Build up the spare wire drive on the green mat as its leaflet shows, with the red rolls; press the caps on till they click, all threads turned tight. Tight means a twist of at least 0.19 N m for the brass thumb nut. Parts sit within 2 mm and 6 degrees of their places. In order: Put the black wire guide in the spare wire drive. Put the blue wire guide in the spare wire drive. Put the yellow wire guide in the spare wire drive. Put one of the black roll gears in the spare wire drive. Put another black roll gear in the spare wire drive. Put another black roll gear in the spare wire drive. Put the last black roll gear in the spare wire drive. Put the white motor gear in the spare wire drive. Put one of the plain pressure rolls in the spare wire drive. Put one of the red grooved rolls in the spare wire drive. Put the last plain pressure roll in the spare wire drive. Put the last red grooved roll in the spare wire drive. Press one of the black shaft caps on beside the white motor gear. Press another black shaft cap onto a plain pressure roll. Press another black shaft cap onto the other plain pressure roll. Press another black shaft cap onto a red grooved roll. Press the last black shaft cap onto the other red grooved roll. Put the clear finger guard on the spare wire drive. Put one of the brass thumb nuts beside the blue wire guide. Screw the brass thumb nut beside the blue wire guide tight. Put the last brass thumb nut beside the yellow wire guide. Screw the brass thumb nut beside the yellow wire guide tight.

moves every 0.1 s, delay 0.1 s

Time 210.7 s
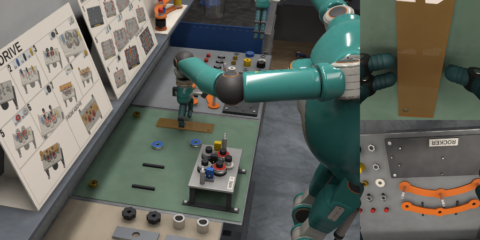C531 R579668699500600500477500403126t500425646i512574647m488574647e633632746 L506727623500600500478500402051t500535632i512467633m488467633e538659555

hold
L500502500
L501504500500501500500
L501508500
L501510500500501500500
L500509500500501500500
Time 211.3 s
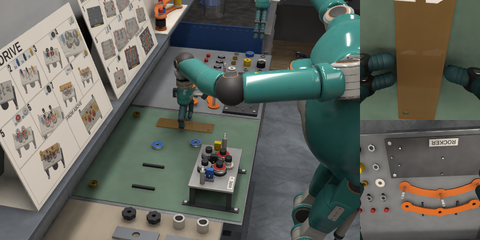C531 R579668699500600500477500403126t500425646i512574647m488574647e633632746 L506729623500600501477500403051t500534632i512467633m488466633e538660555

L500506500
L500503500
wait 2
Lt500498500i500502500m500502500
Lt500496499i500503499m500504499
L500498500
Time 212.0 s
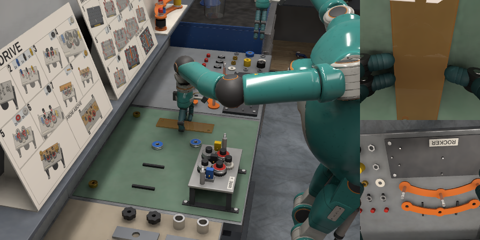C531 R579668699500600500477500403126t500425646i512574647m488574647e633632746 L506732623500600501476500403050t500534632i512467633m488467633e538661555

L500491500500501500500i500503499m500503499
L501480499500504500500
L501467497500508500500t500497499m500502499
L503461488500512500500i500503499m500503499
L505463476500516500500t500496498
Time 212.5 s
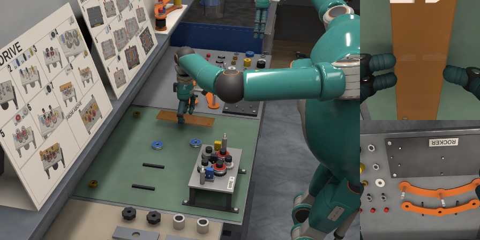C531 R579668699500600500477500403126t500425646i512574647m488574647e633632746 L507721621499600501468500405048t500533631i512468632m488468632e538657553

L508467465500519500500t500495498i500504499m500504499
L510470458499522500500
L510472455499525499500
L510475453500527499500
L511478452500527499500
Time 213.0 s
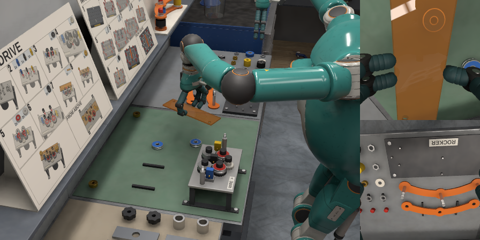C531 R579668699500600500477500403126t500425646i512574647m488574647e633632746 L511704600499600500432500426048t500533631i512468632m488468632e540646533

L512481451500528499500
L512484450500529500500
L512487449499528500500e526487458
L512490448499528500500e530487460
L512492449500527500500
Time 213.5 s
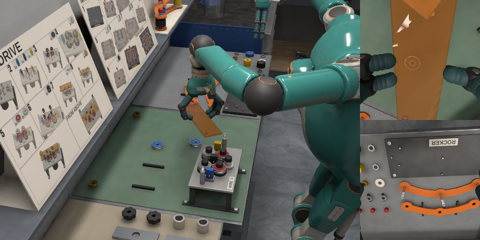C531 R579668699500600500477500403126t500425646i512574647m488574647e633632746 L518695573499600500404499471048t500533631i512468632m488468632e552640508

L512496448500525499500
L512500447499523499500
L511500450499520500500
L510501456500516500500
L508503466500512500500
